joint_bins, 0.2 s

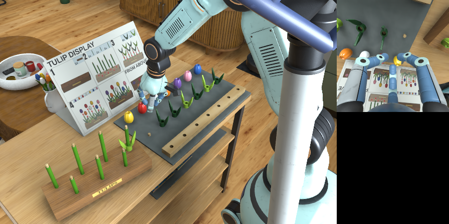R joints -2 17 114 2 28 -70, 459 23 124, 18 3 -98, 33 94 9, 24, tips 0 -20 146, 17 10 147, -17 10 146. Torso joints 216. Base. Camera -118 590 833, 48 -55 -68, -76 -65 0

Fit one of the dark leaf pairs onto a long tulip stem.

134 134 128 121 122 152 43 128 128 128 128 128 128 128 128 128 128 128 128 128
